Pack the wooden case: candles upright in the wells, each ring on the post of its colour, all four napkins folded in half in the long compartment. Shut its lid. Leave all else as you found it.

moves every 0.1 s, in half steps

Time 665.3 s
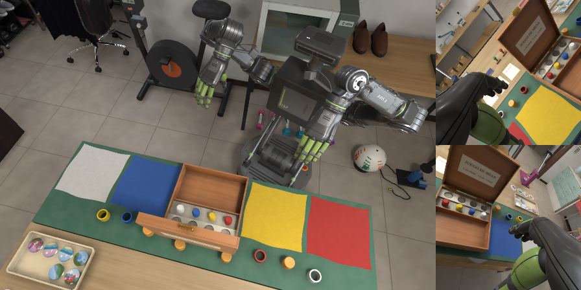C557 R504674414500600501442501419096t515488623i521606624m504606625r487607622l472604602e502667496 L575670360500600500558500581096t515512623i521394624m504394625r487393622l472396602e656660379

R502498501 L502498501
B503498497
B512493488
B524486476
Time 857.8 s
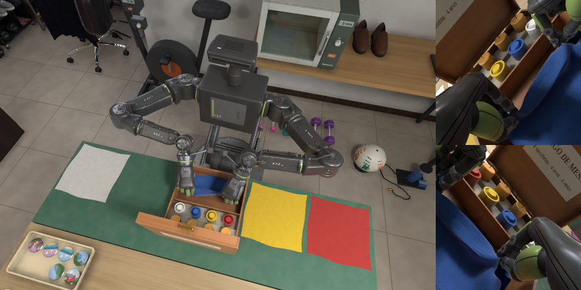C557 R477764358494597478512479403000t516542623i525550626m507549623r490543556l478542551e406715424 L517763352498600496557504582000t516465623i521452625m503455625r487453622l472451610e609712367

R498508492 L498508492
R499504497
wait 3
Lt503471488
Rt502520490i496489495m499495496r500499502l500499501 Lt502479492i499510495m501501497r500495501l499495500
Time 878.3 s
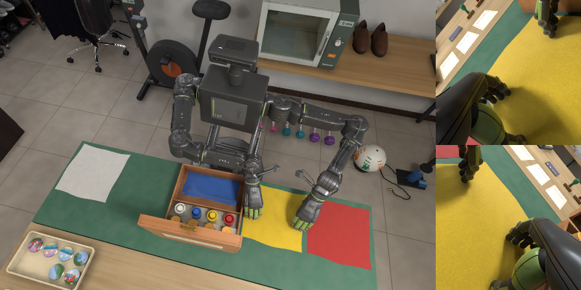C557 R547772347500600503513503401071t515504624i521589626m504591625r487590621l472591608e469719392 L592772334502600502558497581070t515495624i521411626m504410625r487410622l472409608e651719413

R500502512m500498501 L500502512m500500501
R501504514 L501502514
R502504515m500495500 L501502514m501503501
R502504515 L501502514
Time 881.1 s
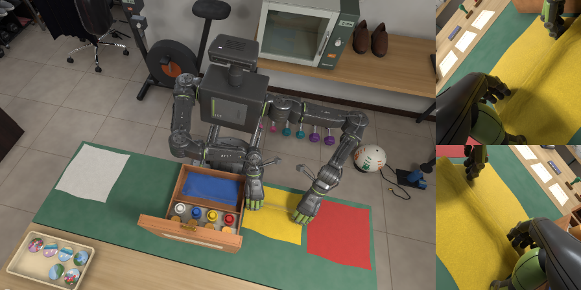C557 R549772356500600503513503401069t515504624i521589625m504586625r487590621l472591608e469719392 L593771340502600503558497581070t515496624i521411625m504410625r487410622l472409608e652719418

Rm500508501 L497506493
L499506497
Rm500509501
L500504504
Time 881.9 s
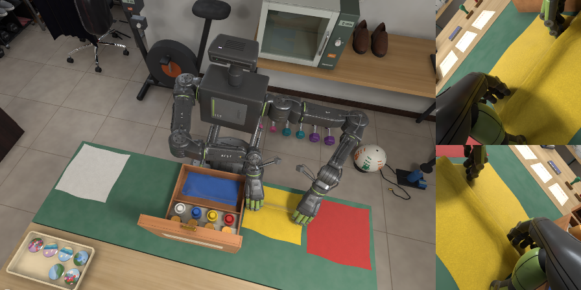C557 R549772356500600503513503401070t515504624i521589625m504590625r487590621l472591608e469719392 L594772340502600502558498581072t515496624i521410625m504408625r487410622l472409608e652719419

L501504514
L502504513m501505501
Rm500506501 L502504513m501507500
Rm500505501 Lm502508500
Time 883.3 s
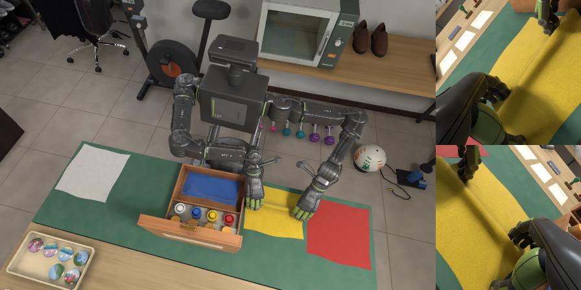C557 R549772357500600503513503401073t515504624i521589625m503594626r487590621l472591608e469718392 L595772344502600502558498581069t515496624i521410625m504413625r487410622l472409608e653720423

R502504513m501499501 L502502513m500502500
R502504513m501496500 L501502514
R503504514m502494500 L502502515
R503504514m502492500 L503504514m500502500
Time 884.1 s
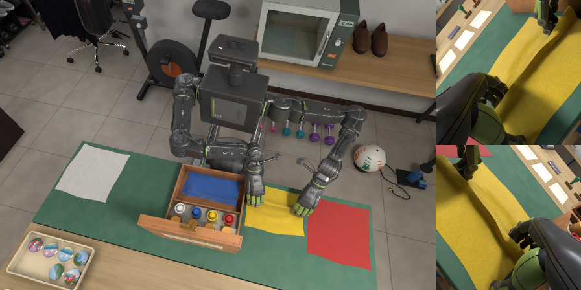C557 R550772360500600503513503401071t515504624i521589625m504591625r487590621l472591608e470718392 L596772348501600502558498581070t515496624i521410625m504410625r487410622l472409608e654720427

Rm500492500
hold
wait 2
R497500501500500500500t500507501i500495500m500497500r500495500l500494501 L497502501500500500500t500495500i500505500m500507500r500505500l500506501
R497498498497500501500m500499500l500492501 L497500498499500502500m500506500l500507501
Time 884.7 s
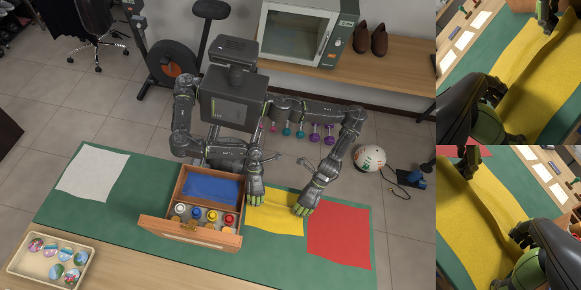C557 R550772360500600502513502401065t515507624i521586625m504587625r488587621l472588609e469718392 L595772348501600501558498581066t515493624i521413625m504412625r487413622l472413609e654720427

R498498496496502500500t500506500i500495500m500501500r500495500 L495500497496500502500t500495500i500505500r500505500l500506500
R499498495496502500500i500495500r500495500l500495500e503514499 L495500497496500502500t500495500i500505500m500505500r500505500l500504500e499500502
R500498496497500498500t500503500i500495500r500495500l500496500e502522501 L495500497496500502500t500495500i500505500m500505500r500505500l500504500e500500500
R499500495t500504500i500495500r500495500l500496500e502520501 L496500495i500505500m500505500r500505500l500505500e502502501
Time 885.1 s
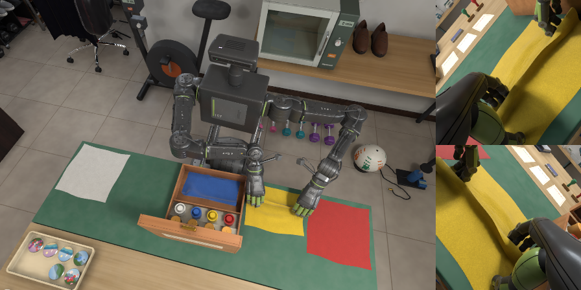C557 R551772359500600499512499401057t515512624i521580625m504588625r488581621l472580609e469721392 L595772347499600499558501581057t515491624i521419625m504419625r487419622l472419609e654720428

R497500493498500499500i500495500r500495500l500495500e504514500 L494500494i500505500m500505500r500505500l500505500
R500498493t500504500i500495500r500495500l500495500e507504500 L494500494t500499500i500505500m500505500r500505500l500505500
R500498493i500495500r500495500l500496500 L492500493t500501500i500505500m500505500r500505500l500505500
R499500495t499504500i500495500r500495500l500495500 L494500494i500505500m500505500r500505500l500505500
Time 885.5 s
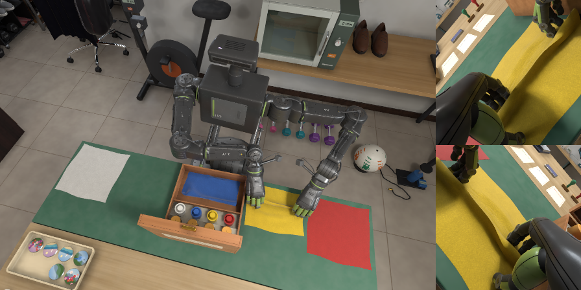C557 R551772357500600499512499401050t515516625i521574625m504588625r488575621l472575609e470722392 L594772346499600499558501581052t515492624i521425625m504425625r487425622l472426609e654721426

R500498493i500495500r500495500l500495500 L494500494i500505500m500505500r500505500l500505500
R500498493t500504500i500495500r500495500l500495500 L494500494i500505500m500505500r500505500l500505500
R499498495t500505500i500495500r500495500l500495500 L494498494i500505500m500505500r500505500l500505500
R499500495t500505500i500495500r500495500l500495500 L494498494t500497500i500505500m500505500r500505500l501505500
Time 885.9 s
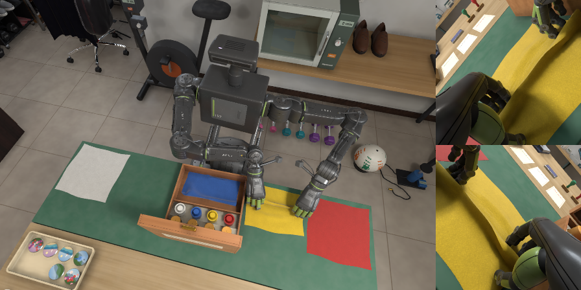C557 R551772356500600499512499401042t515521625i521568626m504588625r488569621l472568609e470722392 L593772344499600499558501581047t515493624i521432625m504431625r487431622l472432609e653721425

R499500495t500505500i500494500r500495500l500494500 L493498496i500505500m500505500r500505500l501505500
R500498496t500505500i500494500r500495500l501494500 L493498496i500505500m500505500r500505500l500505500
R500498493t500506500i500494500r500495500l501494500 L493498496i500505500m500505500r500505500l500505500
R500498493t500505500i500494500r500495500l500494500 L494498494i500505500m500505500r500505500l500505500
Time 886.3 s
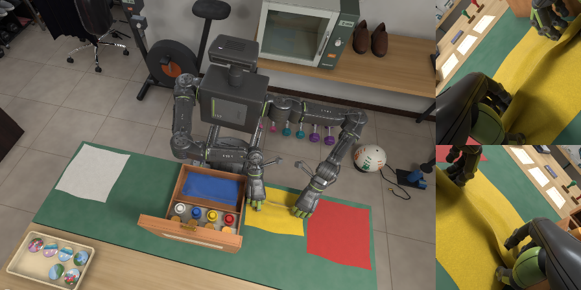C557 R551772354501600499512499401033t515526625i521560626m504588625r488563621l473561609e470722392 L592772343499600499558502581040t515492624i521438625m504437625r487438622l472438609e653721423

R499498495t500505500i500494500r500495500l500495500 L496498495i500505500m500505500r500505500l500505500
R498498496t500506500i500494500r500495500l500495500 L495498497i500505500m500505500r500505500l500505500
R499498495t500505500i500494500r500495500l500494500 L495498497i500505500m500505500r500505500l500505500
R499498495t500506500i500493500r500495500l500494500 L494498494i500506500m500505500r500505500l500505500
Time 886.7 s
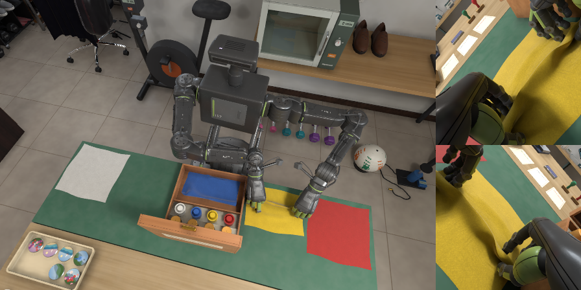C557 R551772353501600499512499401024t515532625i521553626m504588625r488556622l472554610e470722392 L591772342499600499558502581033t515492624i521444626m504444625r487444622l472445609e653720422

R500498496t500506500i500493499r500495500l500494500 L494498494i500506500m500505500r500505500l500505500
R500498496t500506500i500494498r500495500 L495498497i500506499m500505500r500505500l500506500
R500498496t500506500r500495500 L495498497i500506499m500505500r500505500
R500498496t500507499r500495500 L495498497m500505500r500505500
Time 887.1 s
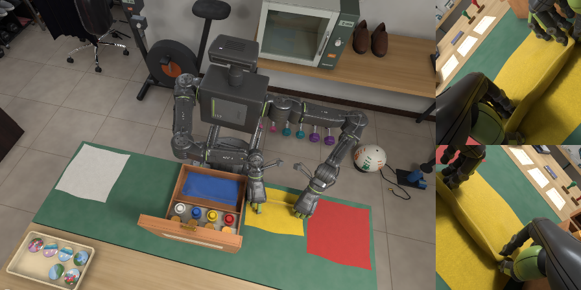C557 R551772352501600499512499401018t515536626i521550625m504588625r487550622l472549610e471722392 L591772341499600499558502581026t515491624i521451625m504450626r487450622l472451609e653720420

Rt500509499r500496500 Lt500485499m500502499
R498500499t501510497m500498500r500512500l499508500 Lt501471496i499509496m501505497
Rt502522491i498489495m500494499r500515500l500516500 Lt503460491i498515493m501508496
Rt504533484i497481492m500491499 Lt503465489i498516492m501510496
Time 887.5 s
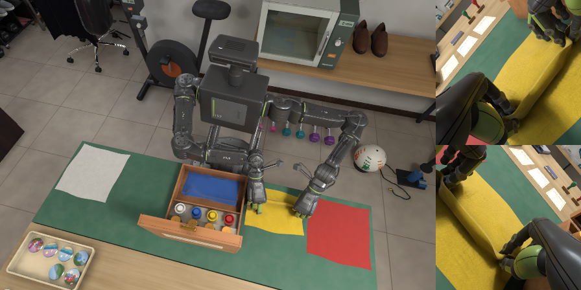C557 R551772351501600499512499401012t514541624i521553626m504584625r487560622l472560610e471722392 L590772341499600499558502581000t516469623i521457623m504456623r487453622l472451609e652720420

Rt505535482i498479491m500491499 Lt503473490
Ri497477489r500501500l501502500 Lt503472489
Rt507529485i496476489m500496500r500498500l501499500 Lt503471488
Ri497476489 L498500499
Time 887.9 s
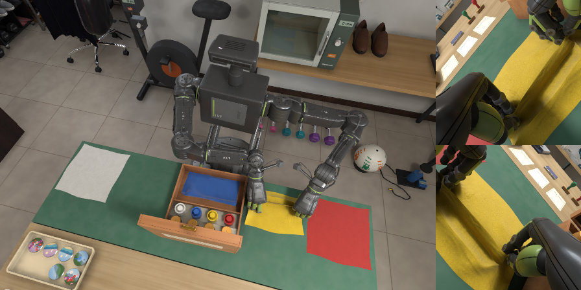C557 R551772351501600499512499401000t508555619i522551626m504577624r487562622l473564610e471722392 L590772341499600499558502581000t516468623i521456623m504457624r487453622l472451609e652720420

Rl500498500 Lt502471488
Rt511521489m500498499
Rr500499500
Rt511522489
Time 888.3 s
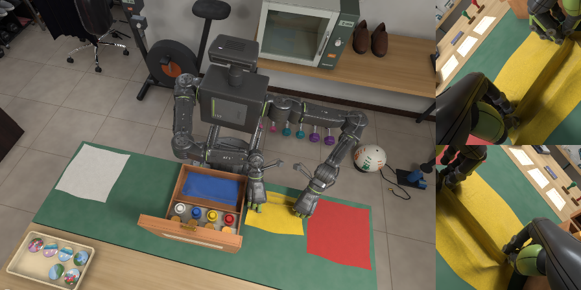C557 R552772351501600499512499401000t507555619i522551626m504576624r487561622l472562610e471722392 L590772341499600499558502581000t516468623i521455624m504456624r487453622l472451609e652720420

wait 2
Rr500499500l500499500
R497498501t512522489
R500496500499500502500 L497498501
R502494501 L497494501
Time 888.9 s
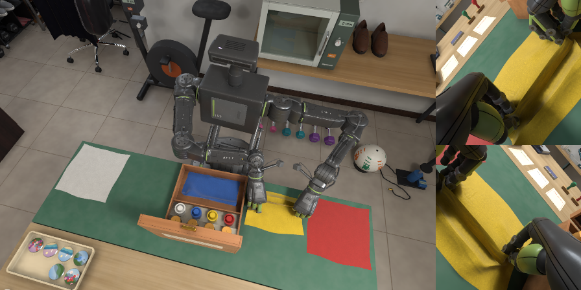C557 R552772351500600499512499401000t506556620i522551626m504577624r487560622l472561610e472722392 L590772341499600499558502581000t516467623i521455624m504457624r487453622l472451609e652720420

R500494500 L497494501
hold
R499496502t512523488m500496499r500498500l500498500 L499496502
R499496502 L499494502
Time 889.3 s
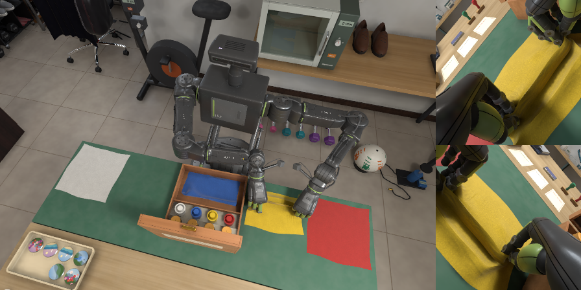C557 R552771351500600499512499401000t506557620i522551626m504577624r487560622l472561610e472722392 L590771341499600499558502581000t516467623i521455624m504457623r487453622l472451609e652720420

R499494502 L499492502
R497492501 L499492502
R499490502 L499490502
R499488502 L499488502
